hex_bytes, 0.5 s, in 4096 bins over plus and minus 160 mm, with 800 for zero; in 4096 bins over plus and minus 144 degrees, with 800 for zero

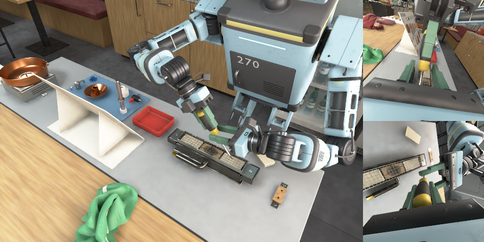R 86 577 624, 53 76 -37, 62 -65 -45, 29. L 110 600 607, -79 26 56, 58 0 81, 43. Base. Camera 802, -1 67 74, 100 1 0

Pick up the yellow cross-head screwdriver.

800800800800800800FF38017FC7168008008008A6800800800
